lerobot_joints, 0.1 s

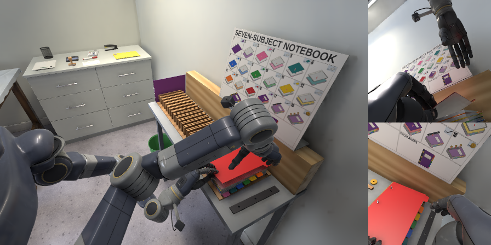R joints -39 104 58 60 -66 -98 -11, 612 -82 180, -9 20 -97, 99 -4 -10, 96, tips 15 -12 123, 21 106 124, 4 106 125, -13 107 122, -28 104 102. L joints 19 44 -89 96 -72 -77 102, 563 2 61, 98 -6 -17, -18 -18 -97, 0, tips 14 -39 124, 21 -52 125, 4 -52 125, -12 -51 122, -27 -49 109. Torso joints 338. Base. Camera 277 -320 594, 37 71 -60, 88 -47 -1
{"right_j1.pos": -38.6, "right_j2.pos": 104.1, "right_j3.pos": 58.0, "right_j4.pos": 60.3, "right_j5.pos": -66.4, "right_j6.pos": -97.5, "right_j7.pos": -10.8, "right_grip.pos": 100, "right_thumb_x.pos": 14.9, "right_thumb_y.pos": -12.0, "right_thumb_z.pos": 123.1, "right_index_x.pos": 21.1, "right_index_y.pos": 105.7, "right_index_z.pos": 124.2, "right_middle_x.pos": 3.9, "right_middle_y.pos": 106.3, "right_middle_z.pos": 125.3, "right_ring_x.pos": -12.5, "right_ring_y.pos": 106.7, "right_ring_z.pos": 121.6, "right_little_x.pos": -28.1, "right_little_y.pos": 104.4, "right_little_z.pos": 102.2, "left_j1.pos": 19.4, "left_j2.pos": 44.2, "left_j3.pos": -88.8, "left_j4.pos": 96.3, "left_j5.pos": -71.7, "left_j6.pos": -76.9, "left_j7.pos": 102.3, "left_grip.pos": 0, "left_thumb_x.pos": 14.2, "left_thumb_y.pos": -39.4, "left_thumb_z.pos": 124.5, "left_index_x.pos": 20.7, "left_index_y.pos": -51.7, "left_index_z.pos": 124.6, "left_middle_x.pos": 4.0, "left_middle_y.pos": -51.8, "left_middle_z.pos": 125.4, "left_ring_x.pos": -12.5, "left_ring_y.pos": -51.2, "left_ring_z.pos": 122.2, "left_little_x.pos": -26.9, "left_little_y.pos": -49.3, "left_little_z.pos": 109.2, "t1.pos": 337.9, "forward.pos": 0.0, "left.pos": 0.0, "turn_left.pos": 0.0}

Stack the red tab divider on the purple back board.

{"right_j1.pos": -38.6, "right_j2.pos": 104.1, "right_j3.pos": 58.0, "right_j4.pos": 60.3, "right_j5.pos": -66.4, "right_j6.pos": -97.6, "right_j7.pos": -10.8, "right_grip.pos": 100, "right_thumb_x.pos": 14.9, "right_thumb_y.pos": -12.0, "right_thumb_z.pos": 123.1, "right_index_x.pos": 21.1, "right_index_y.pos": 105.6, "right_index_z.pos": 124.3, "right_middle_x.pos": 3.9, "right_middle_y.pos": 106.3, "right_middle_z.pos": 125.3, "right_ring_x.pos": -12.6, "right_ring_y.pos": 106.7, "right_ring_z.pos": 121.6, "right_little_x.pos": -28.2, "right_little_y.pos": 104.3, "right_little_z.pos": 102.2, "left_j1.pos": 19.7, "left_j2.pos": 44.2, "left_j3.pos": -89.5, "left_j4.pos": 97.0, "left_j5.pos": -71.8, "left_j6.pos": -77.6, "left_j7.pos": 102.1, "left_grip.pos": 0, "left_thumb_x.pos": 13.2, "left_thumb_y.pos": -49.0, "left_thumb_z.pos": 120.9, "left_index_x.pos": 20.6, "left_index_y.pos": -47.6, "left_index_z.pos": 122.6, "left_middle_x.pos": 4.2, "left_middle_y.pos": -48.2, "left_middle_z.pos": 123.3, "left_ring_x.pos": -11.8, "left_ring_y.pos": -48.3, "left_ring_z.pos": 120.7, "left_little_x.pos": -27.1, "left_little_y.pos": -49.0, "left_little_z.pos": 109.2, "t1.pos": 337.6, "forward.pos": 0.0, "left.pos": 0.0, "turn_left.pos": 0.0}
